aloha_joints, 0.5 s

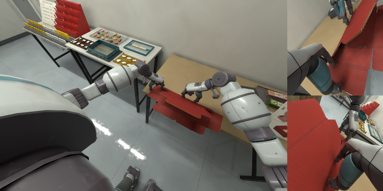R joints 58 27 -52 89 71 -76 -45, 666 -19 79, 0 -10 -100, 3 99 -10, 39, tips 21 16 153, 21 97 154, 8 54 93. L joints 36 42 -30 96 60 -60 -24, 667 243 23, 1 0 -100, -68 73 -1, 40, tips 21 -17 153, 21 -99 155, 8 -54 93. Torso joints 534. Base. Camera 130 37 720, 49 30 -82, 52 -85 0
[0.632, 0.729, -0.532, 1.674, 1.054, -1.040, -0.420, 0.33, 0.021, -0.017, 0.153, 0.021, -0.099, 0.155, 0.008, -0.054, 0.093, 1.017, 0.465, -0.902, 1.547, 1.232, -1.333, -0.780, 0.33, 0.021, 0.016, 0.153, 0.021, 0.097, 0.154, 0.008, 0.054, 0.093, 0.534, 0.000, 0.000, 0.000]

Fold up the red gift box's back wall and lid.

[0.630, 0.723, -0.536, 1.663, 1.046, -1.035, -0.420, 0.34, 0.025, -0.016, 0.154, 0.021, -0.100, 0.155, 0.009, -0.054, 0.093, 1.023, 0.462, -0.906, 1.543, 1.222, -1.334, -0.781, 0.34, 0.021, 0.016, 0.153, 0.022, 0.102, 0.155, 0.008, 0.055, 0.093, 0.532, 0.000, 0.000, 0.000]
